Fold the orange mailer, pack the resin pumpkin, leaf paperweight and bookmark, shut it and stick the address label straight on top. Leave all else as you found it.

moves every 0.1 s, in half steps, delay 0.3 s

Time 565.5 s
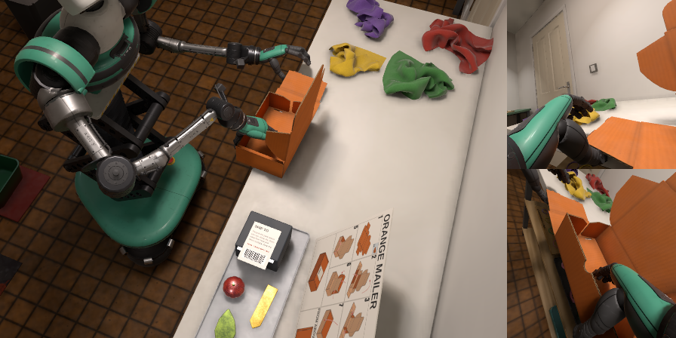C558 R499810477498600494597503525096t516492623i521606624m504606625r488607622l472604602e414763416 L534805549575556464434568468075t514499624i521408625m504408625r488408622l472406607e403805589

L509468476491498538500
L510472474491498538500t502497501
L509472471489496537500t502496501
Rm502496502 L505476465484494534500t503496501
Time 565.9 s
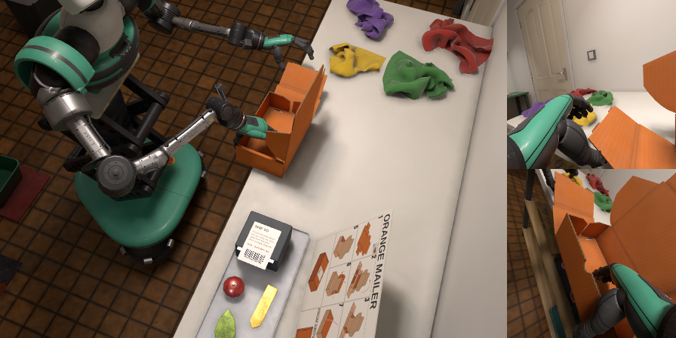C558 R498810477498600494597503525096t516492623i521606624m504607625r488607622l472604602e414763416 L534795546560570460420548464077t514500624i521408625m504408625r488408622l472406607e419799603

R494532495 L502480459479490530500t503496501
L501484456476490528500
L501486456476490528500t502499500
L501490456479488530500
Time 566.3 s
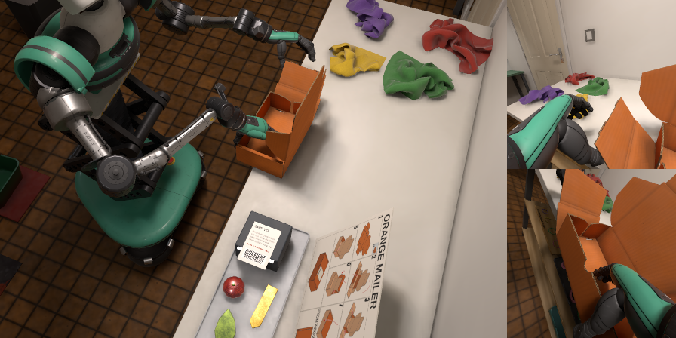C558 R499810477498600494597503525096t516492623i521606624m503607625r488607622l472604602e414763416 L534789540542579455412524459075t514498624i521408625m504408625r488408622l472406607e431797598

Rm502495503 L501496454481488531500t501501500
L504502453481488531500t501503500
Rm502494502 L506508454483490532500e534488450
L506514454485490533500t501503499e532486455
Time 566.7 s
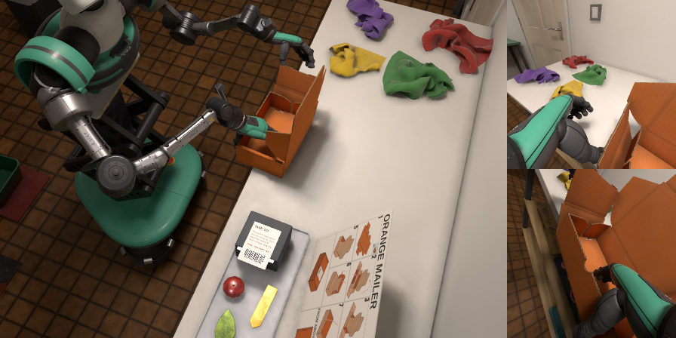C558 R499810477498600494597503525096t516492623i521606624m503608625r488607622l472604602e414763416 L532786531530577444413498451071t516495625i521408625m504408625r488408622l472406607e439798586

L503520455487488533500t501503499e531482466
L501530456487488533500e529482476
Rm502493503 L501534461490488531500e525484485
L501526474495492520500t501503500e515490492
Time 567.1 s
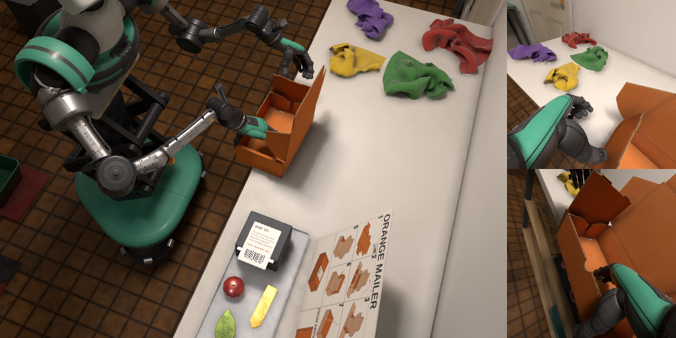C558 R499811477498600494597503525096t516492623i521606624m504608625r488607622l472604602e414763416 L532787521518575436420473446073t516497625i521408625m504408625r488408622l472406607e446796576

L503512488498498508500t501502500
hold
Rm502492503
Lt500502500
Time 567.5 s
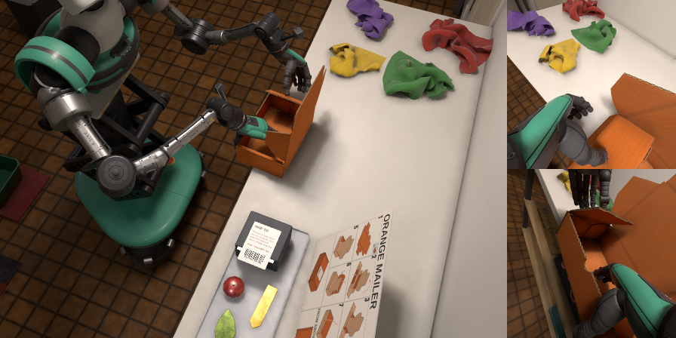C558 R499810477498600494597503525096t516492623i521606624m504608625r488607622l472604602e414763416 L531791514508573432432454443075t515498624i521408625m504408625r488408622l472406607e450793572

hold
hold
Rt500501501m503491503
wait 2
Rt500501500 L504504497
Rm502490503 Lt499502500
Rt499500499
hold
Rt499500500
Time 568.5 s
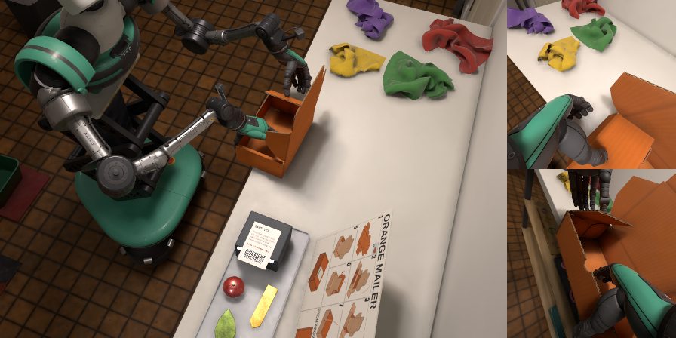C558 R499810477498600494597503525096t516492623i521606624m504608625r488607622l472604602e414763415 L531792514507572431432453444075t515498624i521408625m504408625r488408622l472406607e451792572

hold
Rm502490503
Rm502489504 L504504497
hold
hold
hold
Rm502489503
hold
hold
Rt499500500
Rm502489502
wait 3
Rt499501500
hold
Rm502488503
hold
hold
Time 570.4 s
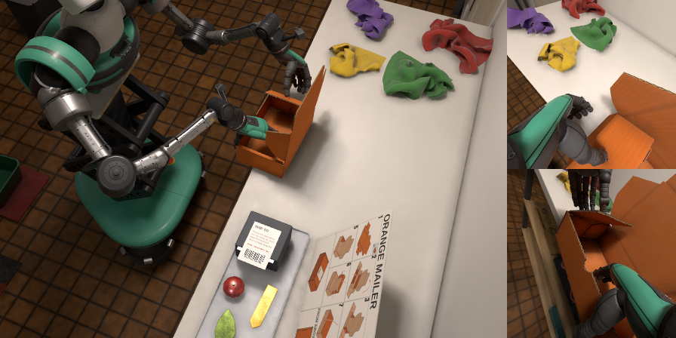C558 R499810477498600494597503525096t516491623i521606624m504607625r488607622l472604602e414763416 L531792514507572431432453444075t515499624i521408625m504408625r488408622l472406607e451792572

hold
hold
Rm501488503
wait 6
Rm502488504
hold
Rm502487504
Lt500501500i500502500r500501500l500502501
L502508492502498501500t500495500i500507500m500506500r500506500l500511502e501498503
Rm502488503 L500516482504498502500t500489500i500513500m500512500r500512500l500516502e507494508
L498524475505496503500t500488500i500513500m500512500r500512500l500513500e508494506
Rm502487502 L497528472505496504500t500488500i500511500m500512500r500512500l500503499
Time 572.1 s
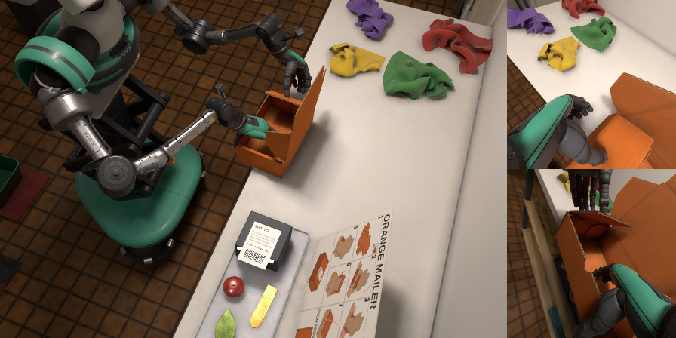C558 R499810477499600494597503525096t515492623i521606624m504607626r488607622l472604602e414763416 L531792514507572431432453444074t515498624i521409625m504409625r488408622l472407608e451792572

L498524475510498502500t500489500i500505500m500505500r500505500l500502500
L496518480518500500500t501500500i499500500m500501500r500504500
L494514484521502497500t501490499i500506499m500503499
L494512484524504496500t501483497i500511498m500506498r500507500l500506500
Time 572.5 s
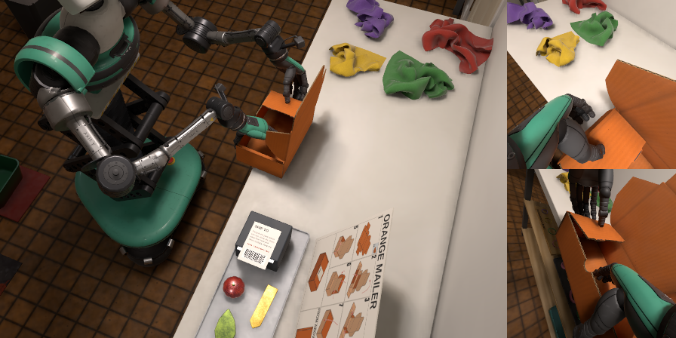C558 R499810477499600494597503525096t515492623i521606624m504607625r488607622l472604602e414763416 L530795509506574433435452441048t514488624i521425625m504424625r488423622l472422609e452791572

L492514488526504497500t500488498i500507499m500505499
L492514489529504498500t499497500i500504500m500503500r500507500l500507500
L489518490531506499500t499502501
L487522490533506500500t497502501
